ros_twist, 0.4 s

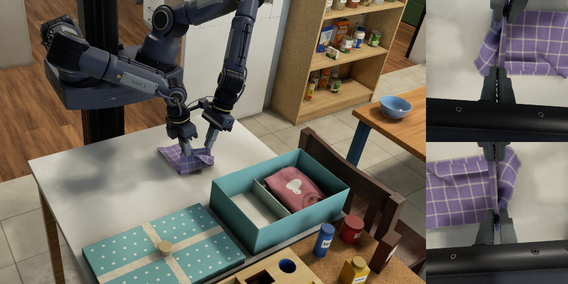R 502 40 81, 10 20 -98, 99 5 11, 8. L 502 126 85, 9 -32 -94, -100 -3 -8, 2. Base. Camera 1465 -562 945, -66 48 -58, 53 84 10

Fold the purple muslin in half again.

right_twist: {linear: {x: -0.011, y: 0.000, z: 0.002}, angular: {x: 0.00, y: -0.03, z: 0.00}}
right_gripper: {position: 0.005}
left_twist: {linear: {x: -0.014, y: -0.001, z: 0.002}, angular: {x: 0.00, y: -0.06, z: 0.02}}
left_gripper: {position: 0.002}
cmd_vel: {linear: {x: 0.000, y: 0.000}, angular: {z: 0.000}}
